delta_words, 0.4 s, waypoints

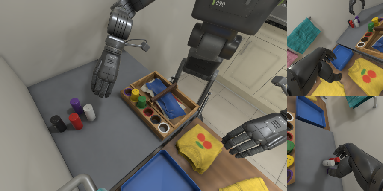R -105 432 373, -30 96 1, -4 0 -100, 54, tips 15 12 124, 21 81 125, 4 81 126, -13 82 121, -27 83 109. L 315 415 171, -17 98 -5, 94 17 28, 55, tips 15 -12 124, 21 -82 125, 4 -82 125, -13 -83 122, -27 -85 109. Base. Camera 608, 6 78 62, 100 -8 0

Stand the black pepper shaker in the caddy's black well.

R left 44 up 8 near 26 ccw 6 tipleft 5 open 1t500500500i500500500m500500500r500499500l500500500 L right 0 open 1t499500500i500500500m500500500r500500500 B500500500
